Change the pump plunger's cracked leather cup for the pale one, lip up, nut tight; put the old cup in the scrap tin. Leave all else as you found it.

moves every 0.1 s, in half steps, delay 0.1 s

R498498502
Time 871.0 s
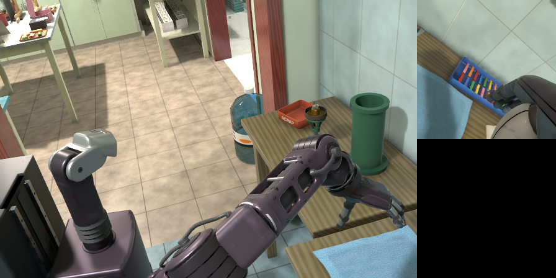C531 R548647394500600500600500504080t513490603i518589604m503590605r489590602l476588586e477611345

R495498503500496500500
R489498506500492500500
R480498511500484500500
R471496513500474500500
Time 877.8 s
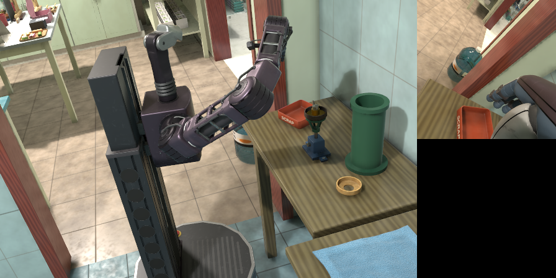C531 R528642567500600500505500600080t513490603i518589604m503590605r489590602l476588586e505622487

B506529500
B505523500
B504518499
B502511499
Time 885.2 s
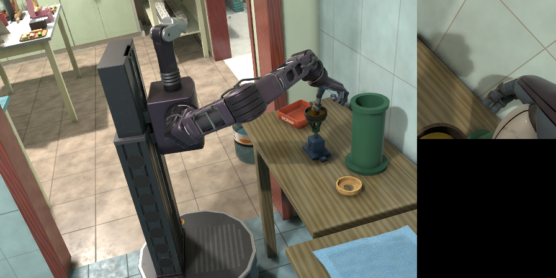C531 R569669545500600500595500530070t514496604i520578605m505579605r492534556l482533550e501626489

R504500503t497509501
R511498508t497509501
R518498515t497510501
R518500526
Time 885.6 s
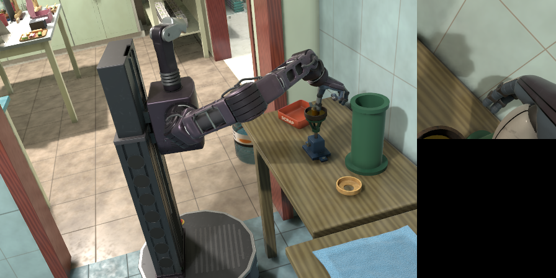C531 R570668546500600500595500530069t513497604i520578605m505579605r492534556l482533550e501626489

R512500535t498510501
R499500538t500509501
R485498538t503508501e501484516
R470498529t505506501
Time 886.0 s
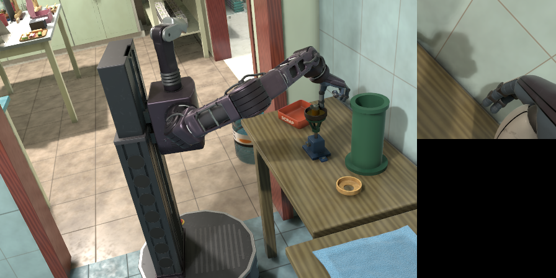C531 R571669551500600500595500530063t507502604i520578605m505579605r492534556l482533550e504626494

R462498518t507503501
R461498501t507499500
R464498487t506495500
R472498475t505493500
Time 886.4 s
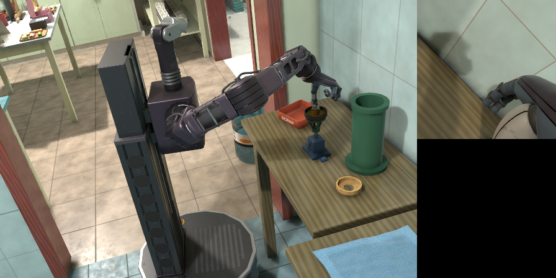C531 R565668554500600500595500530056t512510605i520578605m505579605r492534556l482533550e502623493

R484498467t503490499
R498498463t500489499
R513498464t497490499
R525498472t493491499
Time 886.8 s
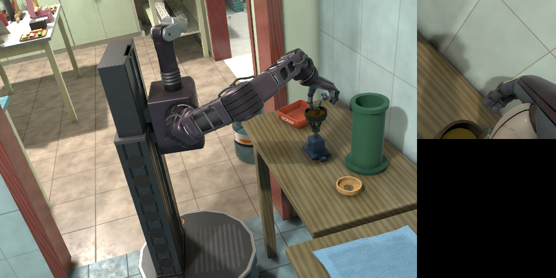C531 R563668548500600500595500530062t521503605i520578605m505579605r492534556l482533550e499625488

R535500484t491494499e509504508
R539500499t490498499
R536498513t489503500
R530498526t489506500
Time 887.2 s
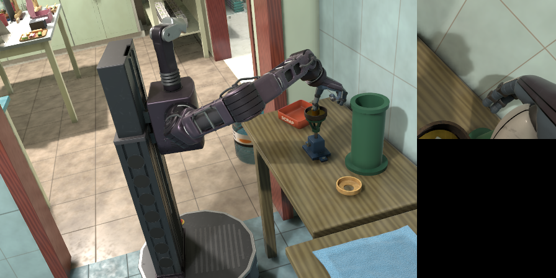C531 R569668545499600500596501530075t516491603i520578605m505579605r492534556l482533550e500626489

R520500536t492508500
R505500540t496509501
R491500539t500508501
R478500531t505508502
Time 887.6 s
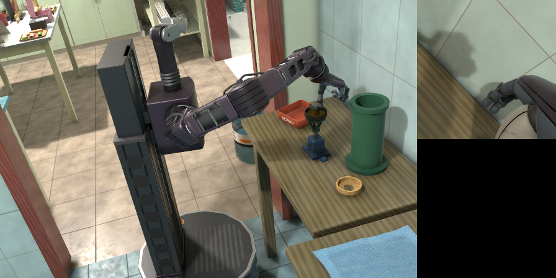C531 R571668551500600500595500530069t501497602i520578605m505579605r492534556l482533550e503625493

R469500525t512506503
R463500512t515503503
R460500499t522498503e477490480
R465502482t523491503
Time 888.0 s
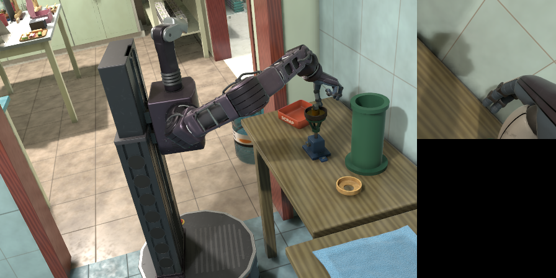C531 R566668553500600500595500531051t497515602i520578605m505579605r492534556l482533550e502623493

R475504471t523482502
R488506465t520473501
R502506466t515465500
R516508468t506461498
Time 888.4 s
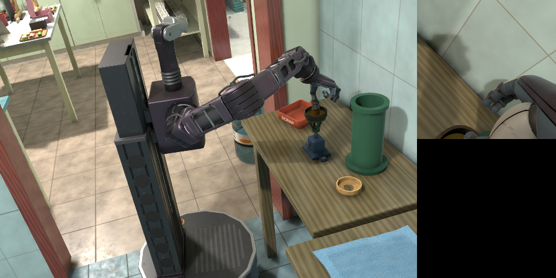C531 R564667548500600500595500531042t524524603i520578605m505579605r492534556l482533550e498623488

R527508476t501459495
R532506491t493466493
R533504506t487479495
R529500521t484491499
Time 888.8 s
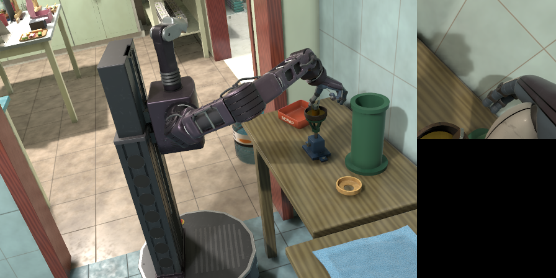C531 R569668545499600500596501529080t535483598i520578605m505579605r492534556l482533550e500626488

R519498532t485500502
R506498538t486508504e512488526
R493502537t491516506e504486521
R480502531t490520506
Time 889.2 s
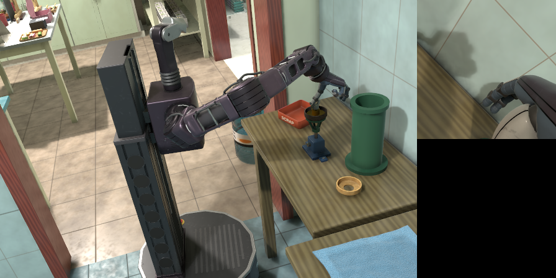C531 R571667551499600500595501530080t517474595i520578605m505579605r492534556l482533550e503625493

R470500521t494520506
R466500506t496518505
R468502496t499511503
R479502494t499505500
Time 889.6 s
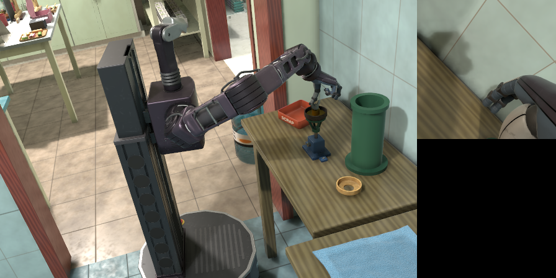C531 R565667554500600500595500530073t508493600i520578605m505579605r492534556l482533550e502623494

R489500496t498503500
Rt504502503
Rt502503504
Rt505501502
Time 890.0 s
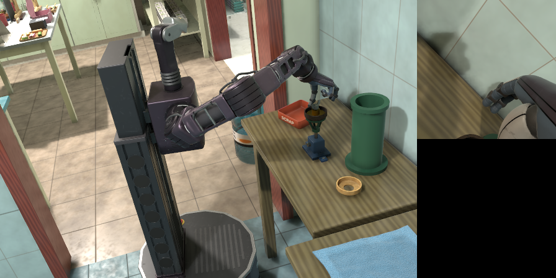C531 R563668553500600500595500530068t509498605i520578605m505579605r492534556l482533550e500623492

Rt503501499
R497500495
R491500480
R491498468
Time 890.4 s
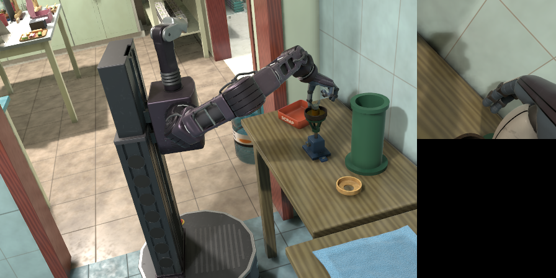C531 R563668552500600500595500530066t512500604i520578605m505579605r492534556l482533550e500623491

R500498464
R515498470
R528498479t498500500e502504498
R535500488t496500500
